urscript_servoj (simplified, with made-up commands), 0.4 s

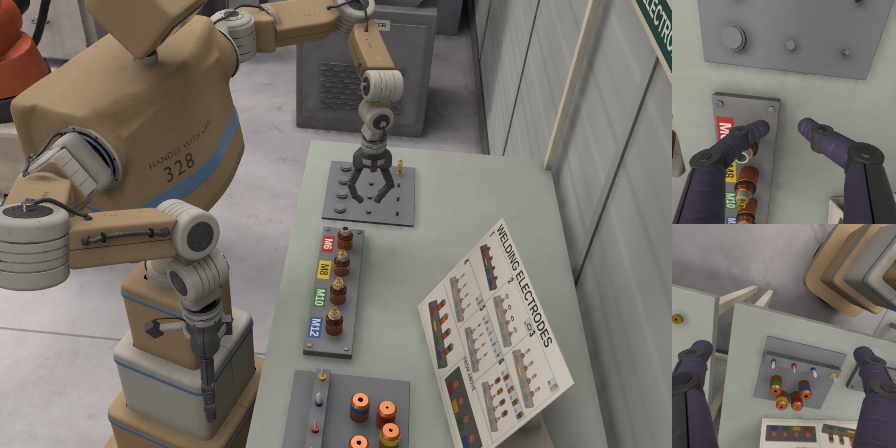R joints 131 51 -130 125 -70 16 39, 318 -342 275, 0 0 -100, -50 87 0, 126, tips 0 -74 146, 0 74 147. L joints 91 59 -117 110 -63 -7 -15, 324 376 116, 1 -3 -100, 89 45 0, 25, tips 0 21 147, 0 -21 147. Torso joints 655. Base. Camera 758 -942 1245, -27 70 -66, 92 39 4
right: servoj([2.2865, 0.8892, -2.2765, 2.1901, -1.2231, 0.2754, 0.6730])
right: rq_move(0)
right: set_thumb([0.000, -0.074, 0.146])
right: set_index([0.000, 0.074, 0.147])
left: servoj([1.5960, 1.0242, -2.0499, 1.9162, -1.0982, -0.1308, -0.2543])
left: rq_move(203)
left: set_thumb([0.000, 0.021, 0.147])
left: set_index([0.000, -0.021, 0.147])
set_torso([0.655])
set_base([0.000, 0.000, 0.0000])

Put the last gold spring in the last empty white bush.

right: servoj([2.2801, 0.8872, -2.2783, 2.1888, -1.2195, 0.2693, 0.6736])
left: servoj([1.6208, 1.1804, -2.1241, 1.7001, -1.0471, -0.0395, -0.6060])
set_torso([0.657])
set_base([0.000, 0.000, -0.0001])
